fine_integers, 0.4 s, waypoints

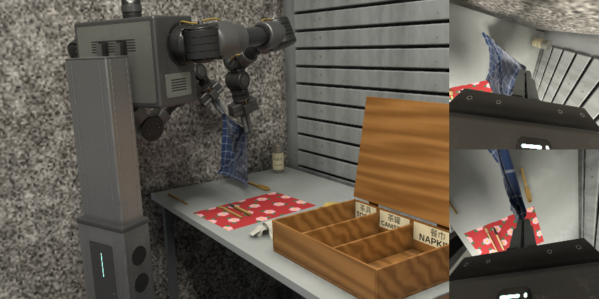R 550 -84 281, 28 2 -96, 86 -45 24, 3. L 625 92 339, 54 -21 -82, 72 -38 58, 2. Base. Camera -1172 -1233 639, 79 58 -21, 58 -81 -6
55008,-8361,28110,25396,15749,3737,280,62510,9216,33870,22161,13701,4996,156,0,0,0

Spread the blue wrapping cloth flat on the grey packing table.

55081,-8358,28063,25398,15745,3732,150,62589,9216,33824,22157,13699,4994,0,4,0,0
